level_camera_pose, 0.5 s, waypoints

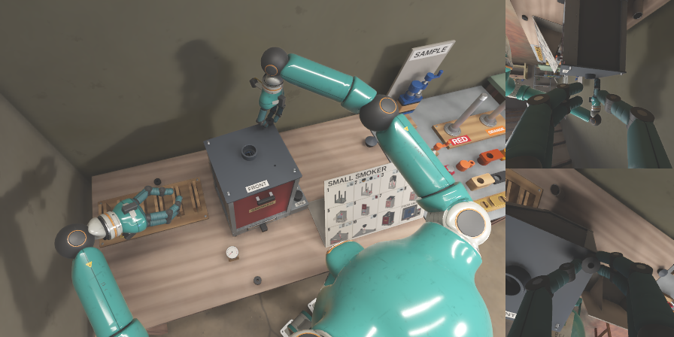R 59 757 628, 0 100 0, 65 0 76, 19, tips 0 -18 145, 12 17 146, -12 18 146. L -205 707 327, 69 39 61, -66 -1 75, 20, tips 0 20 146, 12 -18 147, -12 -18 147. Base. Camera 1109, 1 86 51, 100 -1 0
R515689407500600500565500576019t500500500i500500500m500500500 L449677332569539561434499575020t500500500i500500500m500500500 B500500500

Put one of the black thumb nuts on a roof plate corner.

R515688407500600500600500506004t500511496i500493498m500491497 Lt500500499
